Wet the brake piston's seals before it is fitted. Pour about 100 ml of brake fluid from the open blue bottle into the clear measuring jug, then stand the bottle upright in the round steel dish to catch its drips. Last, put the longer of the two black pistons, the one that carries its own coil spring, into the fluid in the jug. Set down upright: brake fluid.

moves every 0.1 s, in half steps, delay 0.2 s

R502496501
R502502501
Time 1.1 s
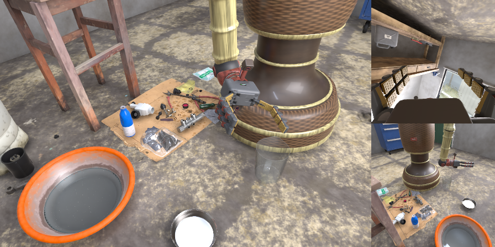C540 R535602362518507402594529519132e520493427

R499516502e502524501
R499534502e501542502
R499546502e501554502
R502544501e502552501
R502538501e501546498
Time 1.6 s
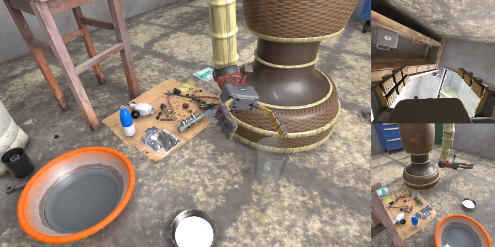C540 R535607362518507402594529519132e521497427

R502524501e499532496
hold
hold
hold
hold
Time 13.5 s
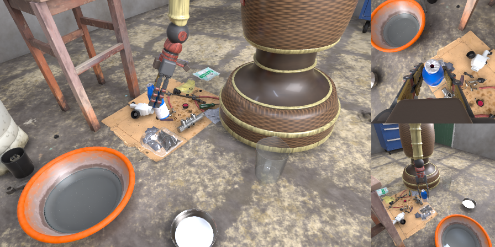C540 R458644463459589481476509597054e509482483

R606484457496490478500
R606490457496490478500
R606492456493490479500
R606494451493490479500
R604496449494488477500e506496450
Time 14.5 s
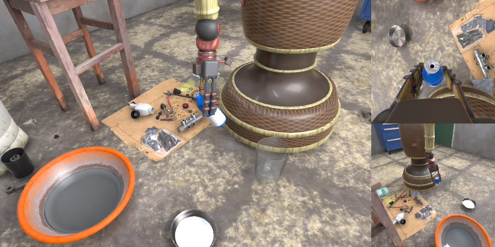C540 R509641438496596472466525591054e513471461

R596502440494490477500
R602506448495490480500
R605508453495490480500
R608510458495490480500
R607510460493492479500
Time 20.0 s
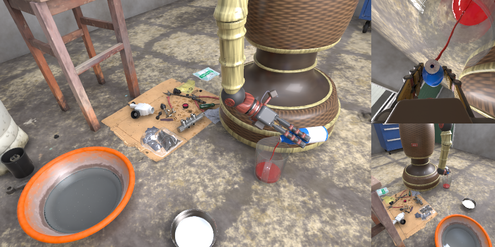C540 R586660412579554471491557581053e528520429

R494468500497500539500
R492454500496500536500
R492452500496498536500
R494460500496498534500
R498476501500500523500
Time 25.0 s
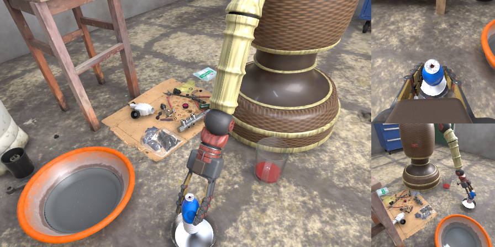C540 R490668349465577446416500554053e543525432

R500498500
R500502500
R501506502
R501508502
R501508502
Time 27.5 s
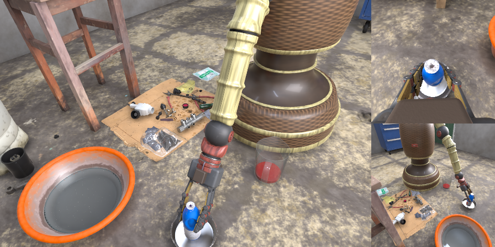C540 R490678349465577446416500554053e545538435

R499494502500500500539
hold
Re497502497
hold
hold
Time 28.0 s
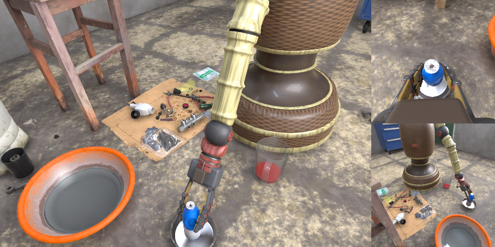C540 R489678349465577446416500554055e545538435

hold
hold
hold
hold
hold
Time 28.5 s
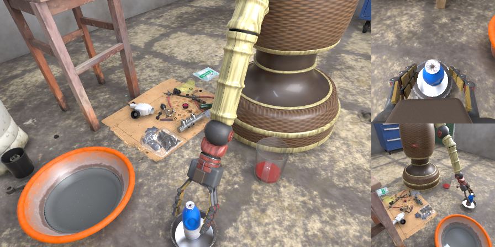C540 R489678349466577446416500554093e544537434

hold
hold
hold
hold
hold
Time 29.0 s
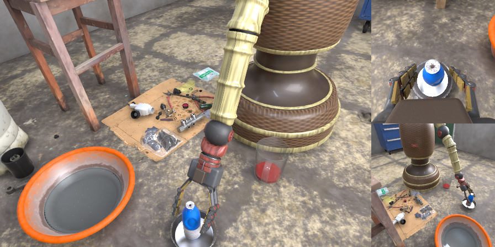C540 R489678349466577446416500554092e544537434

R500494500
hold
hold
hold
R506482508
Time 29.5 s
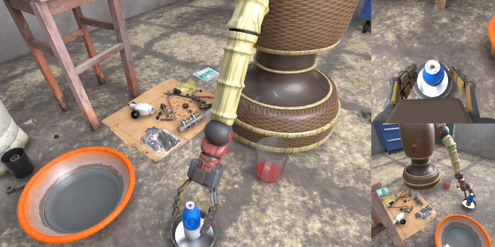C540 R489678349465577446416500554092e544537434

R510468515e490456483
R516446525
R520434533
R527420545
R531410552
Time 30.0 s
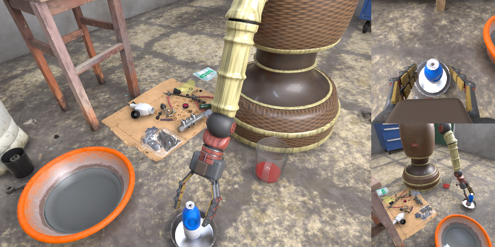C540 R492671353465576446416500554092e542528432

R529420566504494501500e470388473
R525442580508488502500
R518472597513482506500
R513498608517476507500
R510512617519472507500
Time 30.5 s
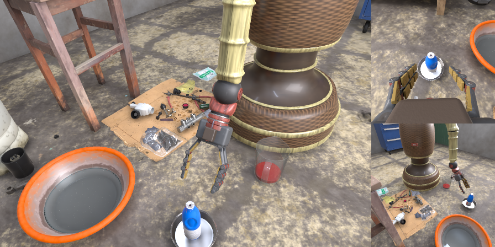C540 R498654369467578446413497549092e537500427

R505516620519472506500
R505518622519472506500
R499518618521470508500
R492520614521468508500
R479518609523468509500
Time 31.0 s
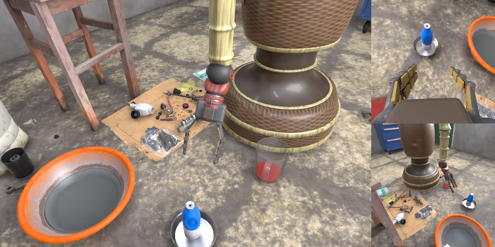C540 R500657398475584452404486525092e527496438

R467520607523468509500
R458520604523468509460
R444520601523468509460
R438520599523470509460
R436518600523472509500
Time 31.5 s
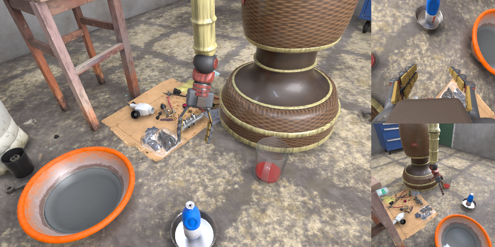C540 R493663425481591462403477494092e514497454

R439516603521472508460
R445514605521474508460
R456516610519476507460
R470514612519476507463
R482512615517478507500
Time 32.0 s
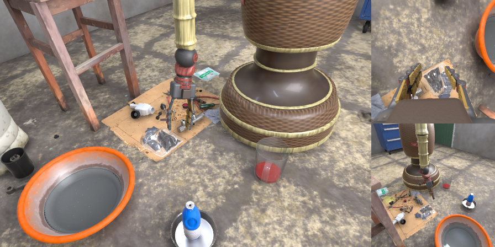C540 R478668451483595474410475465063e504499472

R496512617517478507500
R501512619517480507500
R512510618517480507500
R521506616515480506500
R534506614515480506500
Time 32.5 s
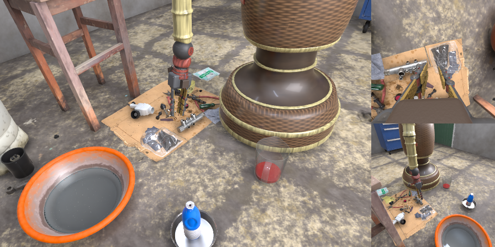C540 R476672481483597483420476445031e504502492

R538506613515480506500
R551508606517480507500
R559510600517480507500
R567512586515482506500e590522540
R566512573513482506500
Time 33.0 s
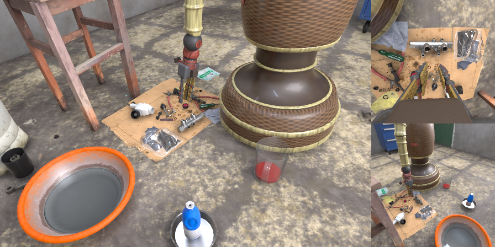C540 R486675509480598491433480428031e517505511

R565516564513484506500e560520530
R565526564513486504500e544528535
R558536567512488503500
R539546559508492502500
R524550546506496502500
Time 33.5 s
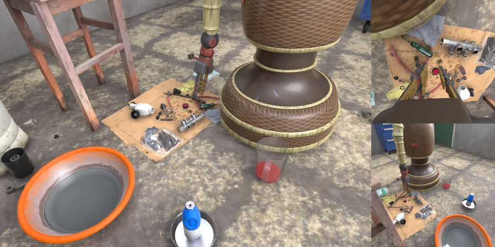C540 R502680527477597498446485417031e533510522

R507544533
R505530518
R497512510
hold
hold
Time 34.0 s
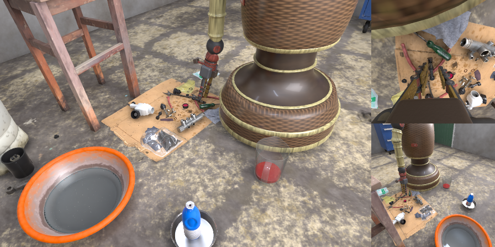C540 R507691536476597500449487415031e539521529

hold
hold
hold
R498498499
hold
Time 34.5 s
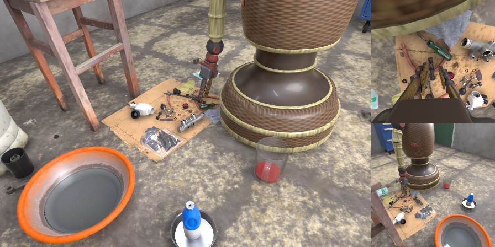C540 R507691536476597500448487415031e539522528

hold
hold
R500498500
R499502502500498500500
R499506504500496500500
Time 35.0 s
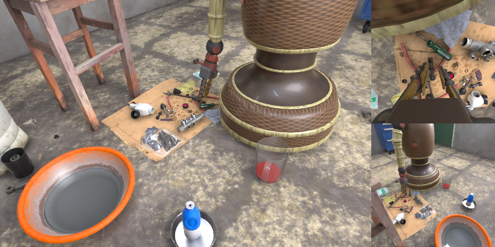C540 R507691536476597500448487415031e539522528

R498506506502496501500e489510509
R498506506
R499508502500498500500
R500508500
R500508500
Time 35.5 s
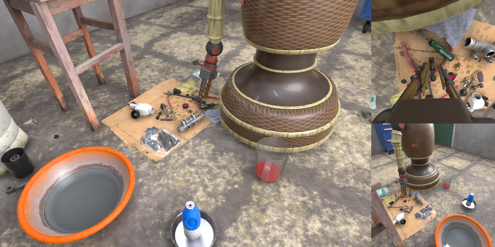C540 R506693537476597500450488414031e537523530

R500508500
R498508499
R502508499
R499508502
R499508502
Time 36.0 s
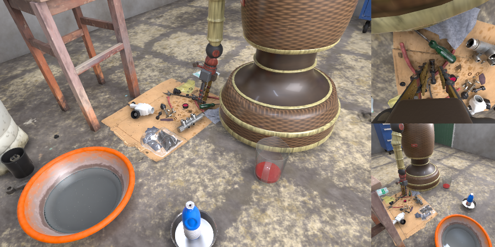C540 R506696537476597500451488414031e537526530

R502510499
R500508500
R498508499
R500496500
hold
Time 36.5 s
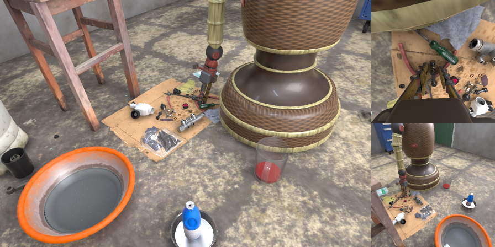C540 R506699538476597500451488414031e537529530

hold
hold
hold
hold
R501498498500500500482
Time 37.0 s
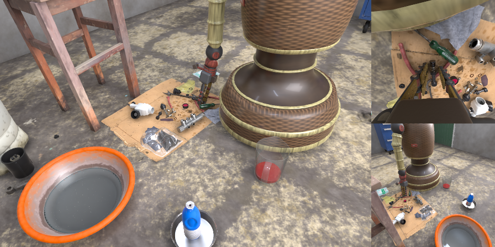C540 R506699538476597500451488414031e537529530

hold
hold
hold
hold
hold
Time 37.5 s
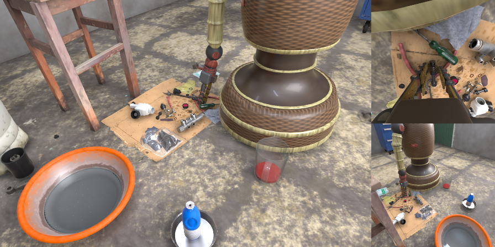C540 R506699537476597500451488414029e537529530

hold
hold
hold
hold
R500494500
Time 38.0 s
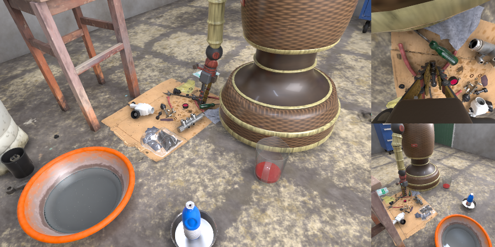C540 R506699537476597500451488414018e537529530

R500484500
R500468500
R498446501
R498428499
R498414499
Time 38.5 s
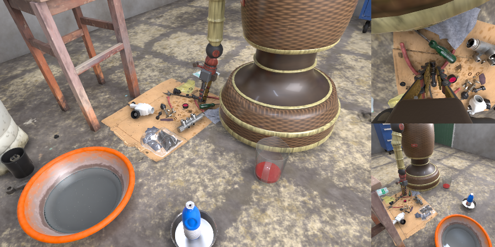C540 R506695537476597500451488414017e537526530

R500418500
R500446500e446446528
R502478501500500500500e446478528
hold
R500498500
